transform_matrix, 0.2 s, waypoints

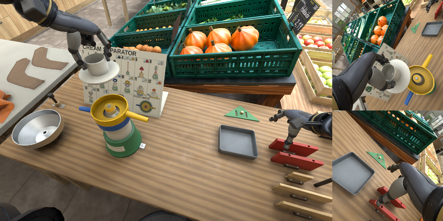R 491 -358 911, -1 0 -100, 100 9 -1, 96, tips 15 -12 123, 24 106 124, 6 106 125, -10 40 67, -21 39 60. L 490 272 1151, 0 0 -100, -79 61 0, 52, tips 15 -11 124, 24 -78 125, 6 -78 125, -10 -43 56, -22 -42 51. Base. Head 9 50. Camera 126 12 1405, 63 10 -77, 15 -99 0
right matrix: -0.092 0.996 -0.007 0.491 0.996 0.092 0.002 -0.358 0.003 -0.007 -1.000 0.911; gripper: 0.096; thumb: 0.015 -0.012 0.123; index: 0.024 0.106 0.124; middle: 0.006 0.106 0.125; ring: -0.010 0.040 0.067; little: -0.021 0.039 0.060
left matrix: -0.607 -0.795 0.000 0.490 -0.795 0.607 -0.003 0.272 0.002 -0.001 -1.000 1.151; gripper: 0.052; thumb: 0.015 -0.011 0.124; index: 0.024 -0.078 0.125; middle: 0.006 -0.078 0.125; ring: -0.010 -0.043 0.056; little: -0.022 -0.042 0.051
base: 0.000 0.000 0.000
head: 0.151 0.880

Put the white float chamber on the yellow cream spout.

right matrix: -0.092 0.996 -0.006 0.490 0.996 0.092 0.003 -0.360 0.003 -0.006 -1.000 0.911; thumb: 0.016 -0.012 0.123
left matrix: -0.607 -0.794 -0.001 0.489 -0.794 0.607 -0.002 0.272 0.002 0.000 -1.000 1.151; gripper: 0.037; thumb: 0.016 -0.035 0.120; index: 0.023 -0.066 0.123; middle: 0.006 -0.067 0.122; ring: -0.010 -0.043 0.055
base: -0.001 0.000 0.051
head: 0.153 0.880
